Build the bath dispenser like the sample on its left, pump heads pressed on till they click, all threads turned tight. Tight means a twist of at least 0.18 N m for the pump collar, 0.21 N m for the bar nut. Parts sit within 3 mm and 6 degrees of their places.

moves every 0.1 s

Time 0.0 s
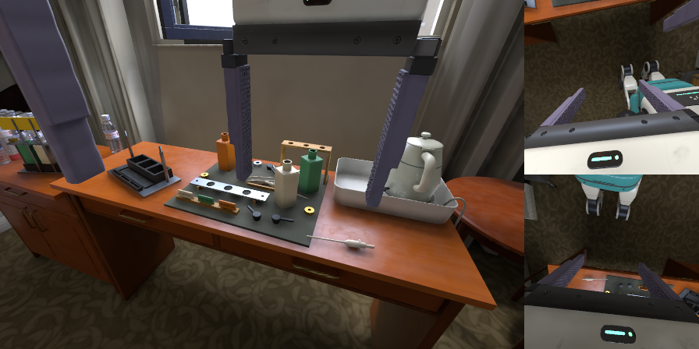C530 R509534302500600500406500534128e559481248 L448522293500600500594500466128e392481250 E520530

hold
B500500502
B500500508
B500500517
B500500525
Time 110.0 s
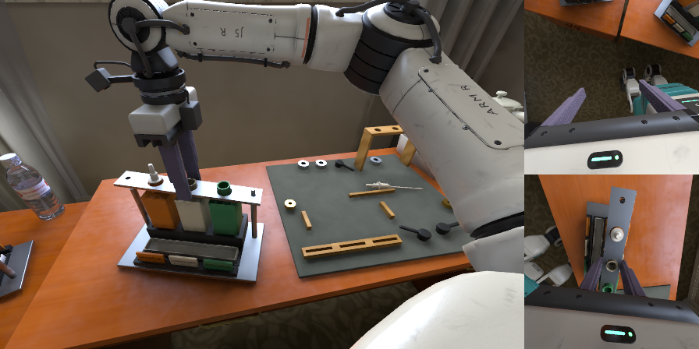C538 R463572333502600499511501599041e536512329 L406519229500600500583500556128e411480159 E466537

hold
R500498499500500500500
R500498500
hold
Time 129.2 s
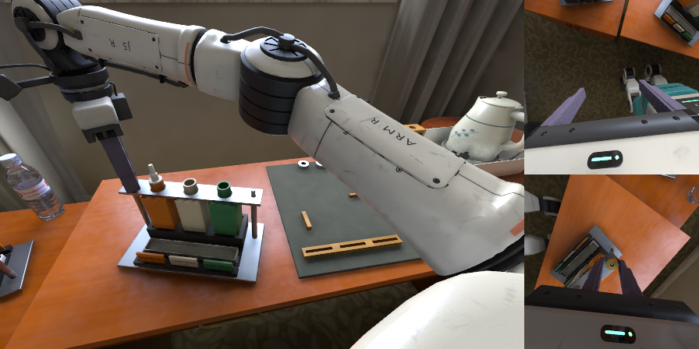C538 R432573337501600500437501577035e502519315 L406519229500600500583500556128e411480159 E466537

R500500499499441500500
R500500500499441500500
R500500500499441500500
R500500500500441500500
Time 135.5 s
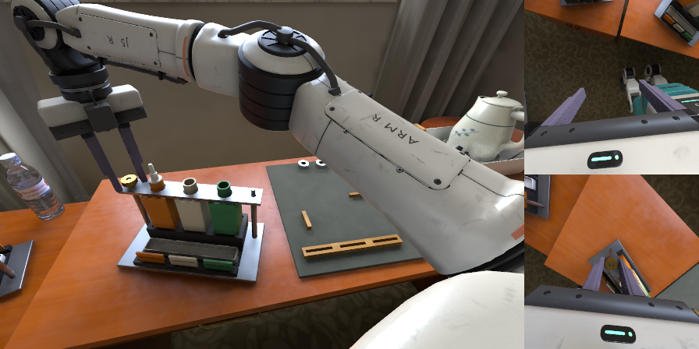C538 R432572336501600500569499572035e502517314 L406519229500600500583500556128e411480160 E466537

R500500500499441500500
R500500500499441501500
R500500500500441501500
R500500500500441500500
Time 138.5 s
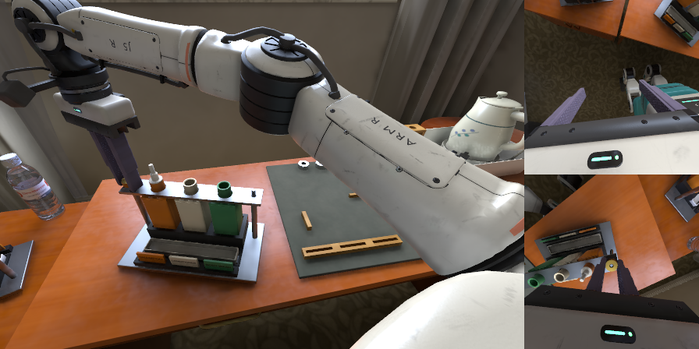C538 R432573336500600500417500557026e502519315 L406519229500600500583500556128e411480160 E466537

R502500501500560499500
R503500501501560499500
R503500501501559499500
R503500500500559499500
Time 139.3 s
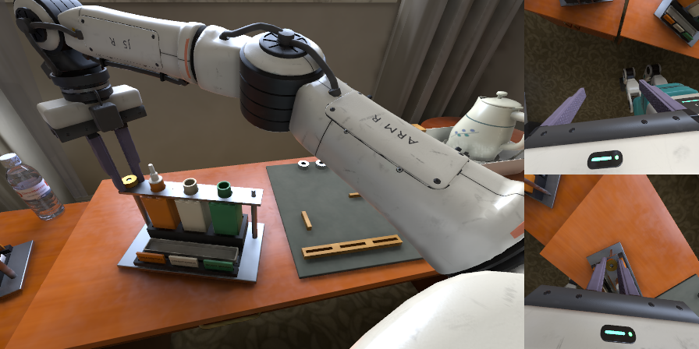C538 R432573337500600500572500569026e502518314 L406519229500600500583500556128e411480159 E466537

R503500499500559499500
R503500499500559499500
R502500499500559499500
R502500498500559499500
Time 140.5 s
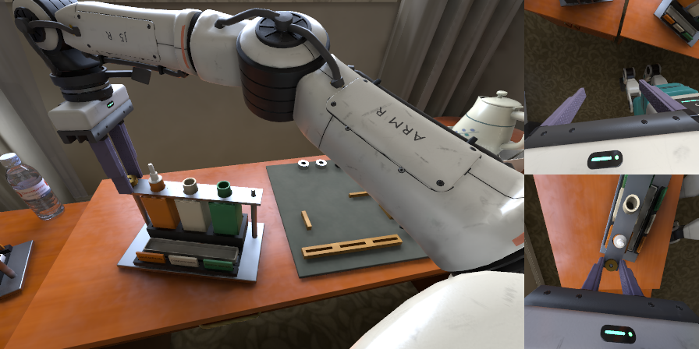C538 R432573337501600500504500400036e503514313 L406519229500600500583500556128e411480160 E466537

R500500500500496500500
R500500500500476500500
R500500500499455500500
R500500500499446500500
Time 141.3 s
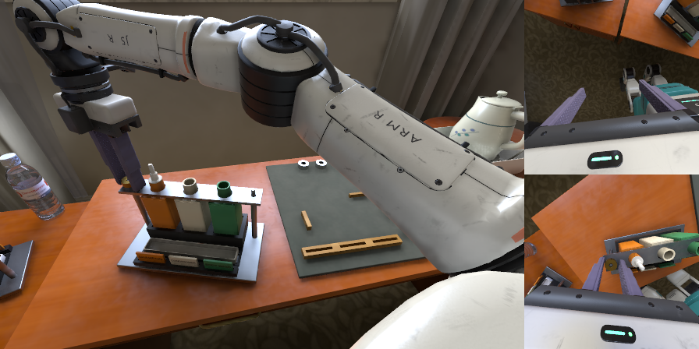C538 R432573336501600500594499466035e502516314 L406519229500600500583500556128e411480160 E466537

R501500500500444500500
R500500500499443500500
R500500500499443500500
R499500500500444500500
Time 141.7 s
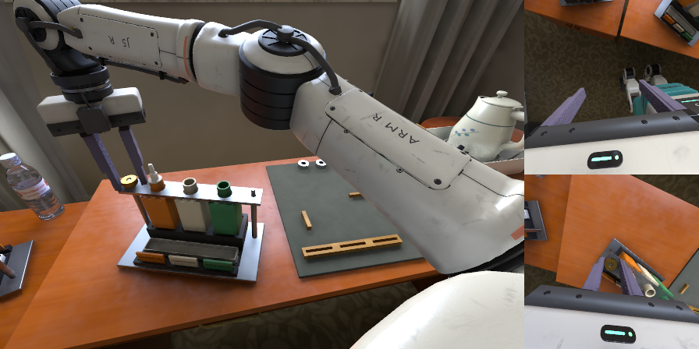C538 R432573337501600500588499548035e502517314 L406519229500600500583500556128e411480160 E466537

R500500500500444500500
R500500500499444500500
R500500500499444500500
R500500500500444500500
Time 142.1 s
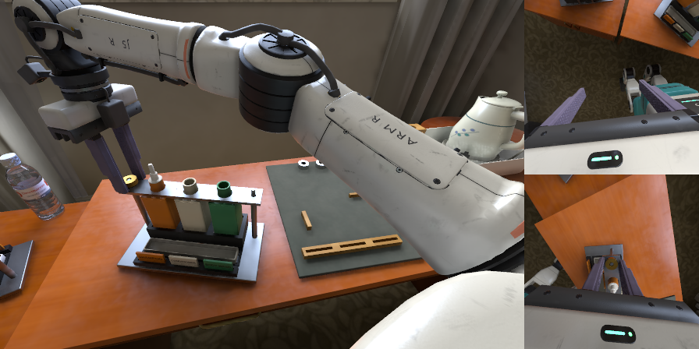C538 R432573336501600500522500597035e502518314 L406519229500600500583500556128e411480160 E466537

R500500500500444500500
R500500500499444500500
R500501500499447500483
R500500500499467500500
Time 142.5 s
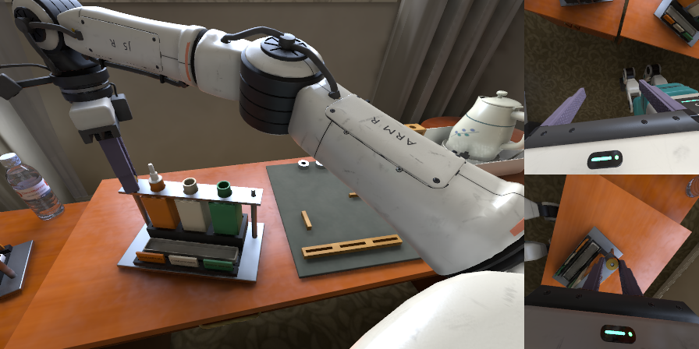C538 R432573337501600500451500587035e502519315 L406519229500600500583500556128e411480160 E466537

R500500500500488500500
hold
hold
hold
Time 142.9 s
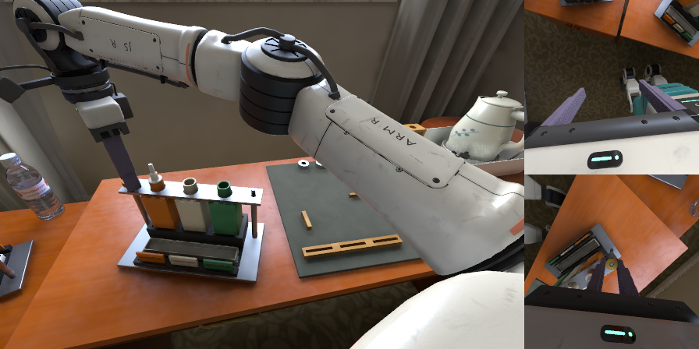C538 R432573337501600500435500576026e502519315 L406519229500600500583500556128e411480160 E466537

R500500499500524500500
R500500499500548500500
R500500499500557500500
R500500499500557500500
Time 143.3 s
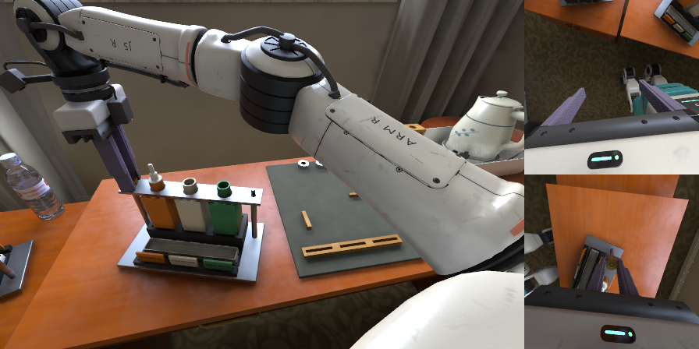C538 R432573337501600500496500600026e502519315 L406519229500600500583500556128e411480160 E466537

R500500500501556500500e501494499
R500500500501556500500
R500500500501557500500
R500500501501557499500
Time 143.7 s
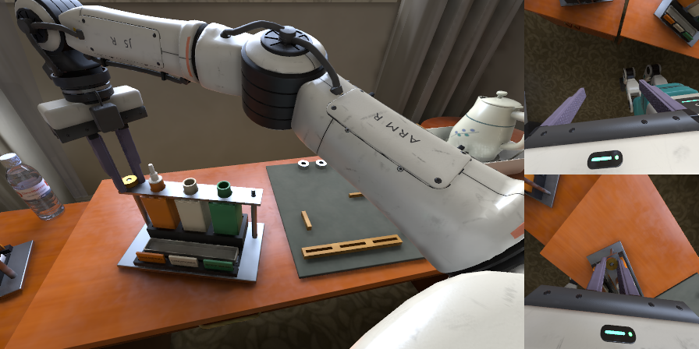C538 R432573336500600499572500569026e503517315 L406519229500600500583500556128e411480160 E466537

R500500501501556499500
R501500501501556499500
R501500501501557499500
R501500501501557499500
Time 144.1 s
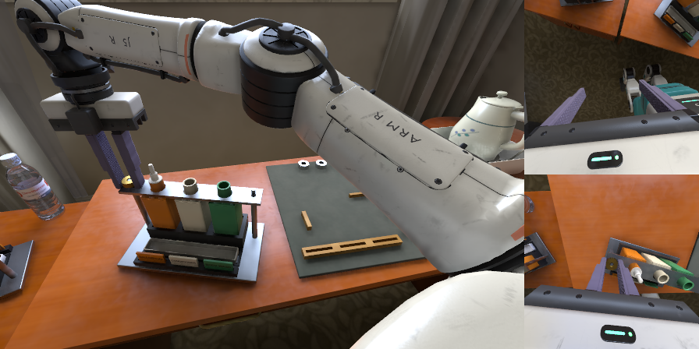C538 R432573336500600499600500502026e503516314 L406519229500600500583500556128e411480160 E466537

R502500501501557499500
R502500501501557499500
R502500501501557499500
R502500501501555499500
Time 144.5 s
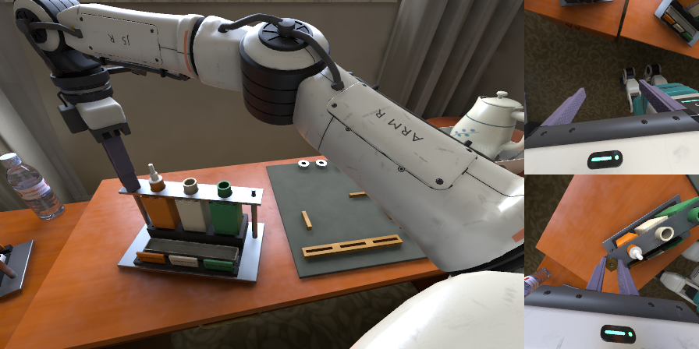C538 R432573337500600500561500421027e503515314 L406519229500600500583500556128e411480159 E466537

R500500500500488500500
hold
hold
R500500499
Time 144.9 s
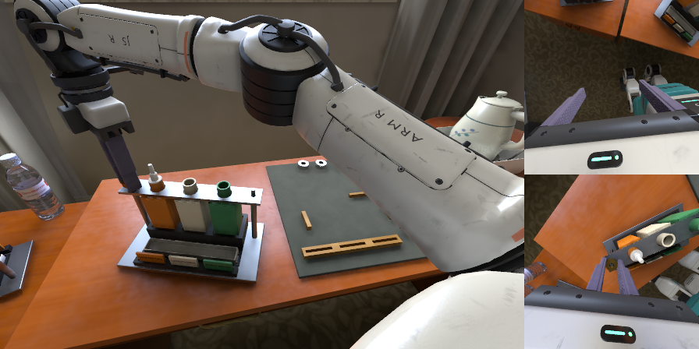C538 R432573337500600500576500434026e503516314 L406519229500600500583500556128e411480160 E466537

hold
R500500499500504500500
R500500499500518500500
R500500499500533500500
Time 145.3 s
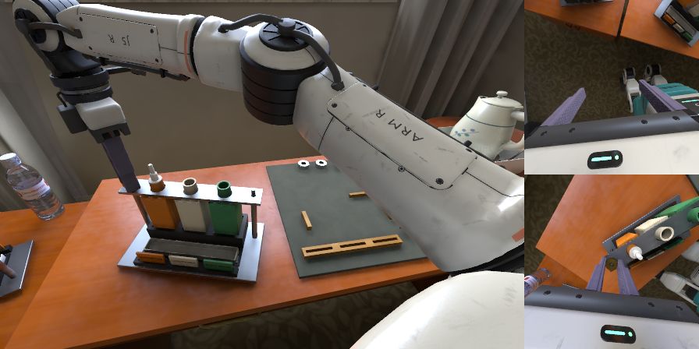C538 R432573336500600500569500427026e503515314 L406519229500600500583500556128e411480159 E466537

R500500500500541500500
R501500500499543500500
R501500500499543500500
R501500499500538500510
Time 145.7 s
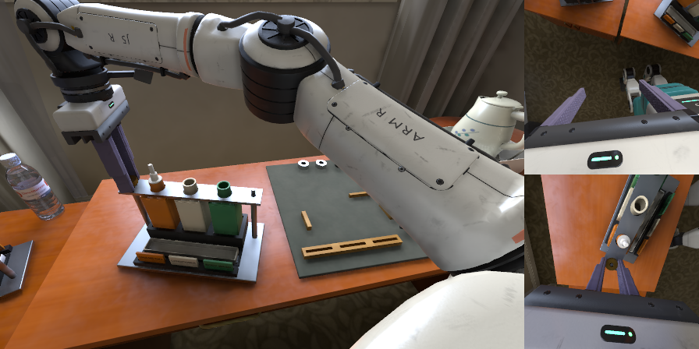C538 R431573337499600500508500400027e503515314 L406519229500600500583500556128e411480159 E466537

R501500499500523499508
hold
hold
hold
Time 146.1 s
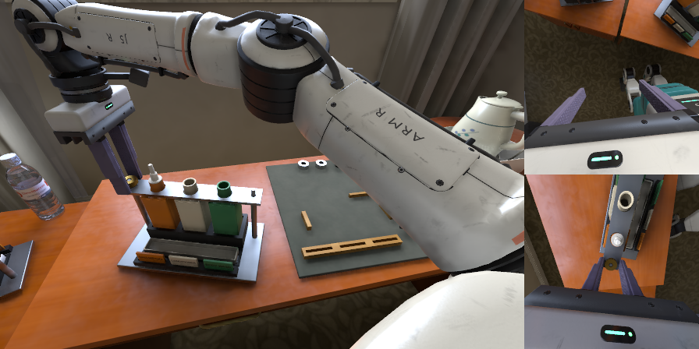C538 R432573336500600500495500400034e503515313 L406519229500600500583500556128e411480160 E466537

hold
hold
hold
R500500500500481500500
R499500500500462500500
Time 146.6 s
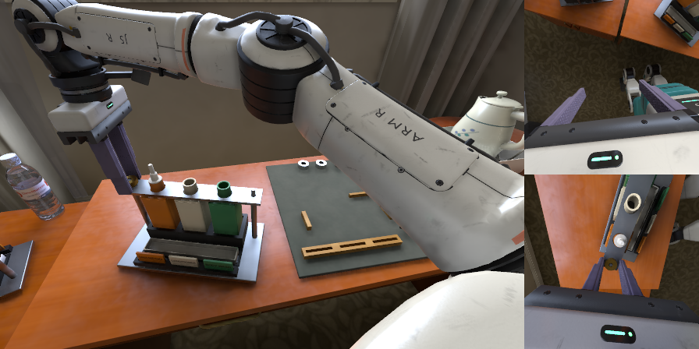C538 R432573336500600500514500401034e503515313 L406519229500600500583500556128e411480160 E466537

R500500501500455500500
R500500500500457501484
R500500500500473500500
R500499500500490500500
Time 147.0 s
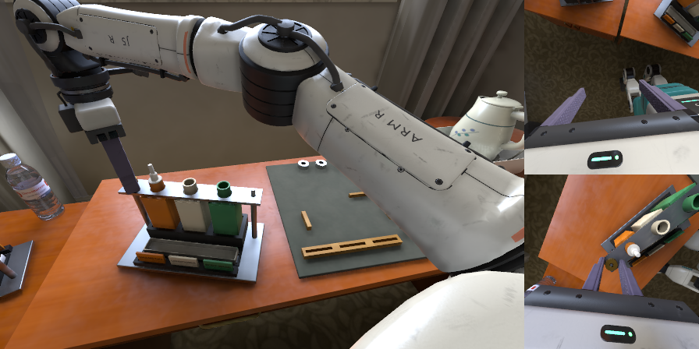C538 R432573336500600500560500420034e503516314 L406519229500600500583500556128e411480159 E466537

hold
hold
hold
R500500500
hold
R500500500500501500490
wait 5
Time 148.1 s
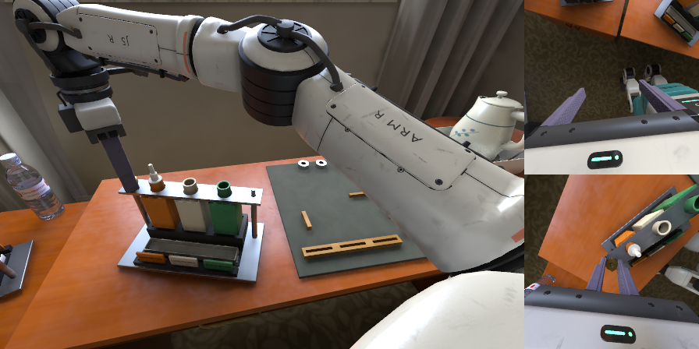C538 R432573336500600500560500420026e503516314 L406519229500600500583500556128e411480160 E466537

R500500500500515500500
R500500500500530500500
R500500500500536500500
R501500500500533500510
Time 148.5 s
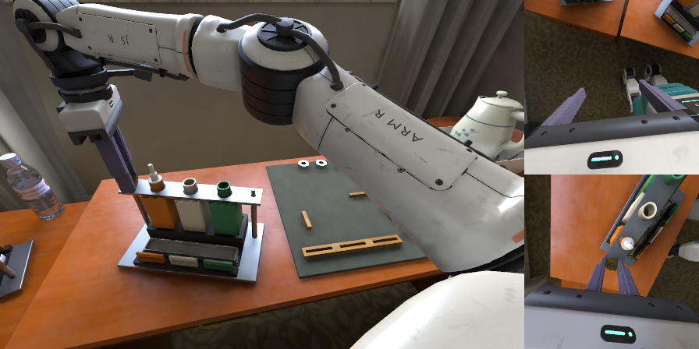C538 R431573337500600500530500405027e503515314 L406519229500600500583500556128e411480159 E466537

R501500499500520500508
R500500499499508500500
hold
hold
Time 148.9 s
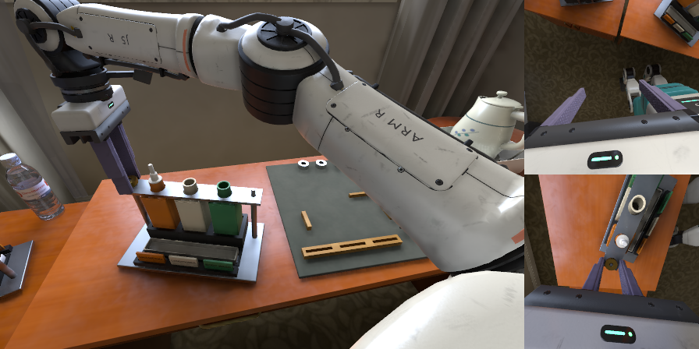C538 R432573336500600500512500401035e503515314 L406519229500600500583500556128e411480160 E466537

hold
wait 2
R500491500
R501481500500500500515
R507472501
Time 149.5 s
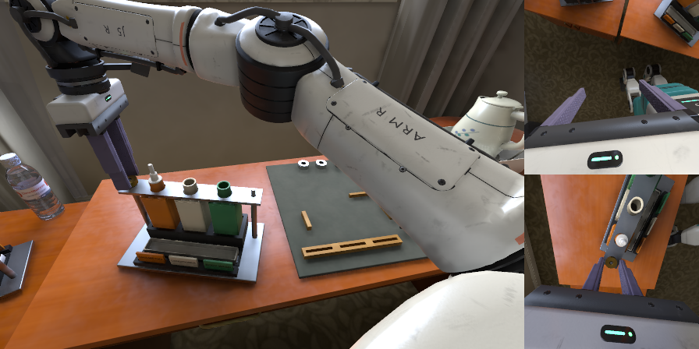C538 R432569336500600499512499401035e502514312 L406519229500600500583500556128e411480160 E466537

R517469502
R534471504
R549477505
R559487506e564482524
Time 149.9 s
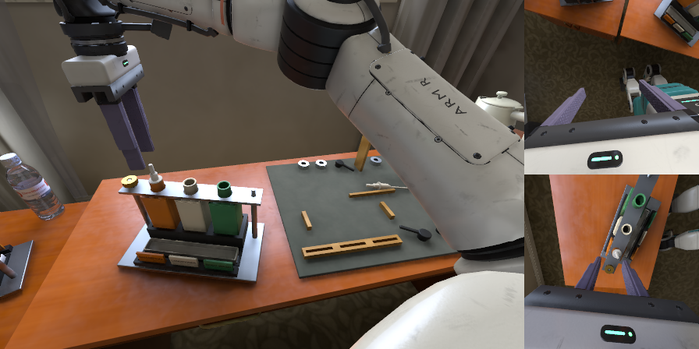C538 R445557338499600500512500401050e517505319 L406519229500600500583500556128e411480160 E466537

R563497506
R563507506
R563514506
R561519506500498499500
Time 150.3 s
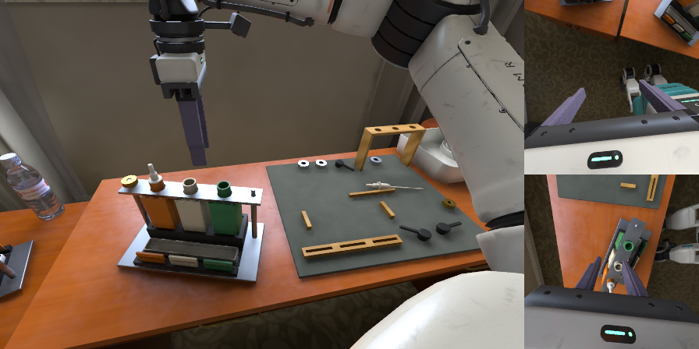C538 R469558340499600500512500401050e546504326 L406519229500600500583500556128e411480160 E466537

R560523507500496499500
R559526507501492499500
R559527506501487498500
R558527506502483498500
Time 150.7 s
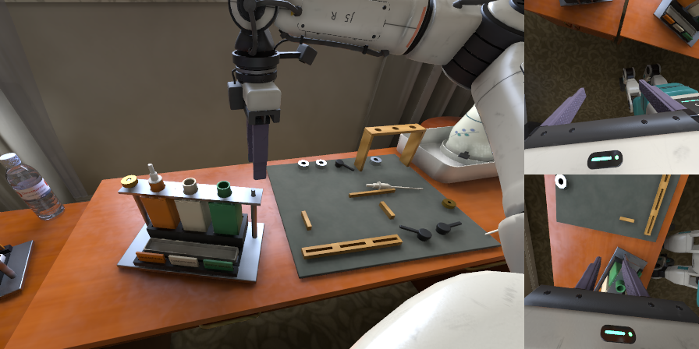C538 R498569344499600502524502403050e571512327 L406519229500600500583500556128e411480160 E466537

R558526506503480498500
R559523505503478498500
R560520505503478498500
R561517504503478497500
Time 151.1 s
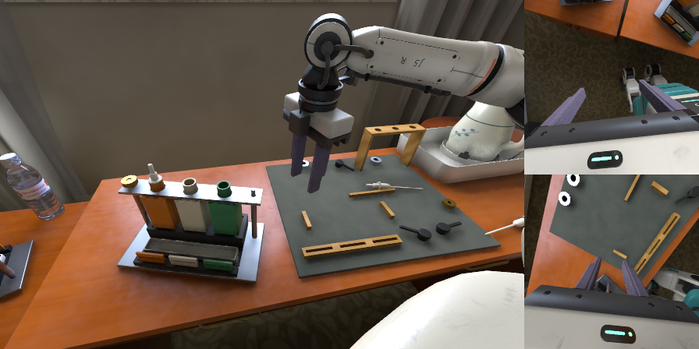C538 R520578346500600506550505413050e595525320 L406519229500600500583500556128e411480160 E466537

R562513503503478497500
R563507503503478497500
R563503502503478496500
R563500502503478496500
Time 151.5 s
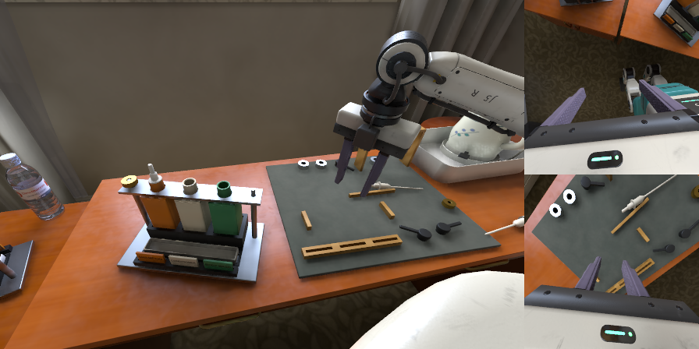C538 R548583347500599511575507435050e613539304 L406519229500600500583500556128e411480160 E466537

R563498502503478496500e523533461
R564497502503478495500e519527461
R564497502503479495500e516514461
R564498502503480495500e516501458
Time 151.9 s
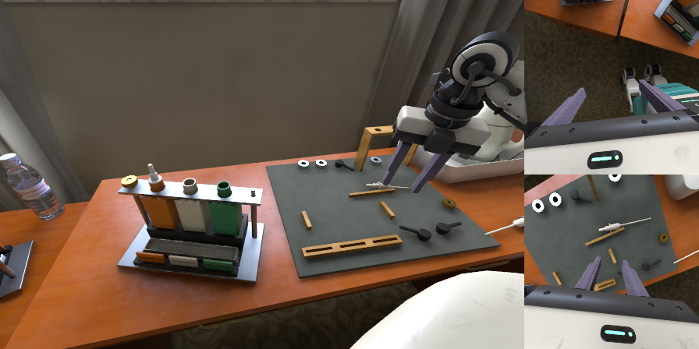C538 R575583348501599516593505463050e622550286 L406519229500600500583500556128e411480160 E466537

R564500504503481496500e514491458
R563505506502485496500e512484460
R561510506502490497500e508483467
R552515507502495498500
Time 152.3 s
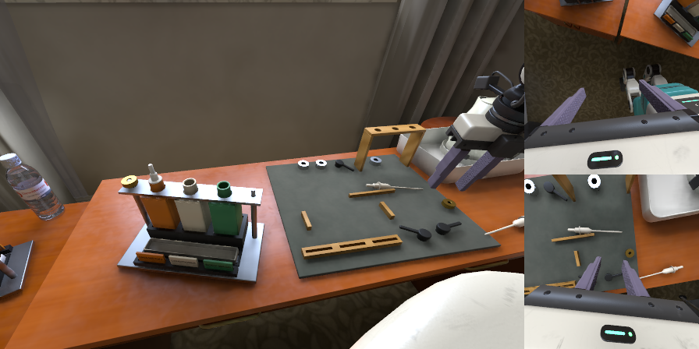C538 R606585350501598520599501489050e627545269 L406519229500600500583500556128e411480159 E466537

R540520508
R523522507500500499500
R509520505500500499500
R501512503
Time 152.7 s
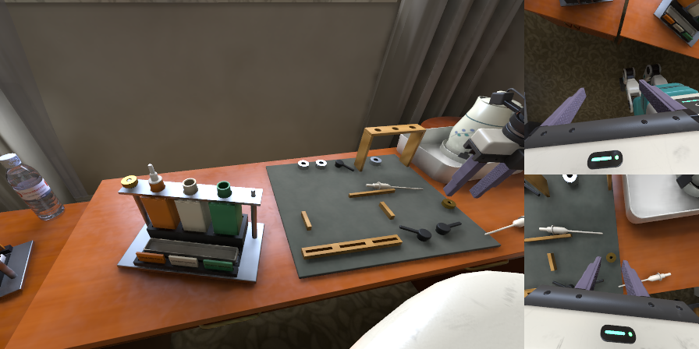C538 R618593352502598521600500491050e628544266 L406519229500600500583500556128e411480159 E466537

hold
hold
R499500501
hold
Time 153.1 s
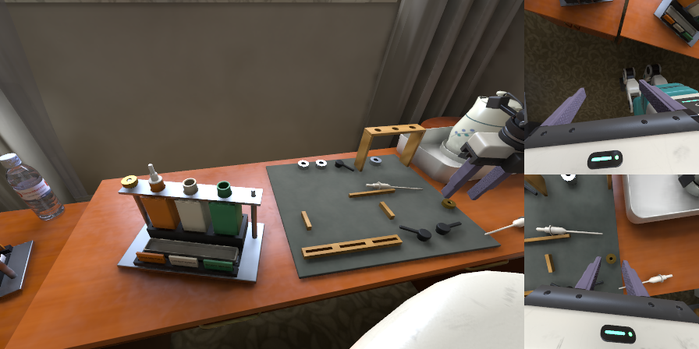C538 R618595353502598521600500491050e628544266 L406519229500600500583500556128e411480159 E466537

hold
hold
R499508501
R499516503
R500519503
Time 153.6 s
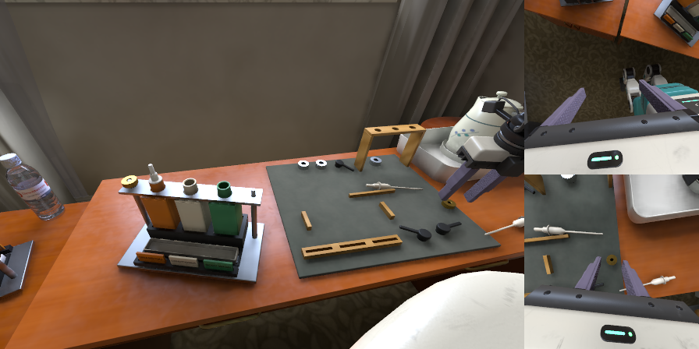C538 R617598354502598521600500490050e628544266 L406519229500600500583500556128e411480159 E466537

R500518504e500503501
R500515503e499505503
R500511502
R500505501
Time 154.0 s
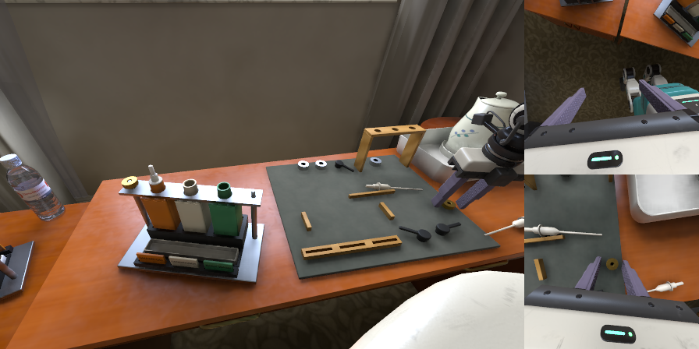C538 R617604355502598521600500491050e627546267 L406520229500600500583500556128e410480159 E466537

R501502500500500500460
R500500500500500500460
R500500500500500500460
hold
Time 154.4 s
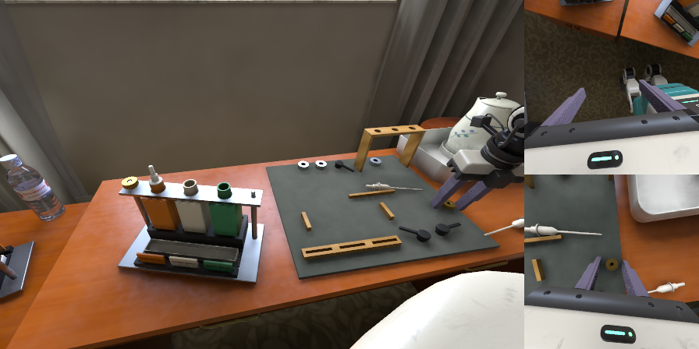C538 R617606355502598521600500491048e627546267 L406520229500600500583500556128e410481159 E466537

R500500500500500500460
R500500500500500500473
R500498500
R500492500
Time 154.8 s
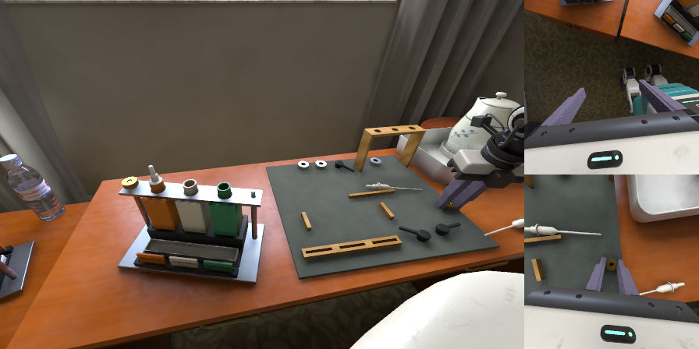C538 R618606355502598521600500491026e627546267 L406520229500600500583500556128e410481159 E466537

R498485500
R491480498
R482478496
R469474494500499500500e499499508
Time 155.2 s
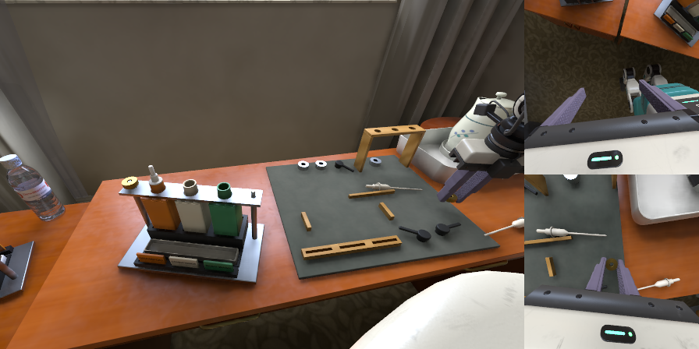C538 R615599354502598521600500490026e627545267 L406520229500600500583500556128e410481159 E466537

R458471493499496500500e499500511
R450472492498490500500e497499519
R446474491498484500500
R443477491498479500500
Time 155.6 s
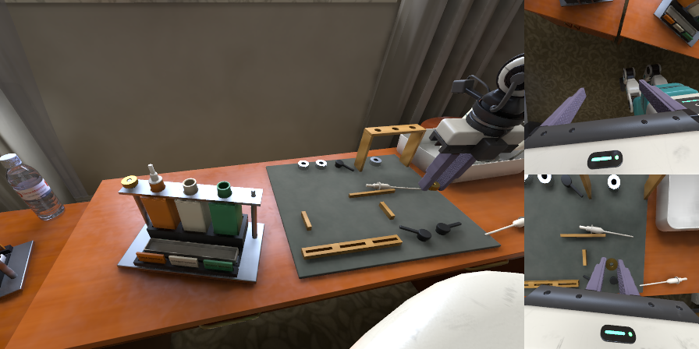C538 R593585351500598520600499505026e626544274 L406519229500600500583500556128e411480159 E466537

R441480491497475500500
R441482492498473500500
R441483492498473501500
R440484491499473501500
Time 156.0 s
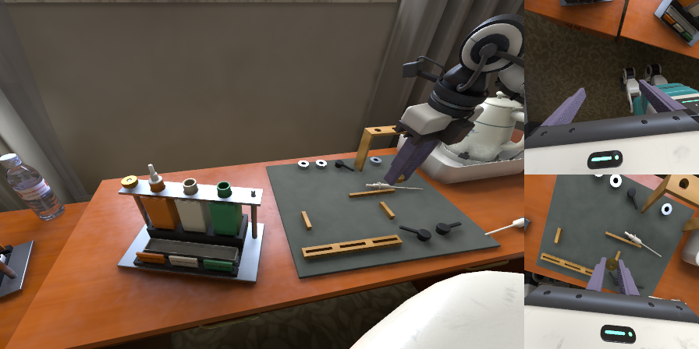C538 R567577347493598516591499542026e622540289 L406519229500600500583500556128e411480159 E466537

R440485490499473501500
R440486490500473501500
R440485489500473502500
R440485488501473502500
